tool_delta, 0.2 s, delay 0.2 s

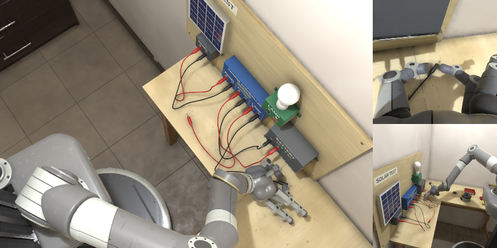R 321 1353 227, 77 62 14, 30 -15 -94, 22, tips 0 -24 158, 30 125 157, 0 21 160, -30 124 157. Base. Camera 1388, 0 95 30, 100 0 0

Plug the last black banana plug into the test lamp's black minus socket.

R497500502499499500499t500500500i500500499m500500500r500500500 B500500500
